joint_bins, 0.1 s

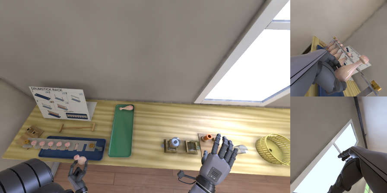R joints -25 3 138 164 14 -164, 447 -165 414, 89 -5 -45, 45 1 89, 96, tips 15 -12 123, 26 105 124, 5 106 125, -16 106 122, -40 102 103. L joints -52 1 67 -115 -79 -108, 21 384 130, 90 42 -11, 42 -91 -3, 38, tips 16 -19 124, 23 -72 126, 5 -71 125, -12 -43 56, -28 -41 51. Torso joints 678. Base. Camera 218 38 938, 45 30 -84, 55 -83 0

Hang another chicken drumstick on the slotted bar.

128 128 128 128 128 128 255 128 128 128 128 128 128 128 128 128 128 128 128 128 128 128 129 129 126 125 132 130 62 128 128 128 128 128 128 128 128 128 128 128 128 128 128 128 128 128 128 128
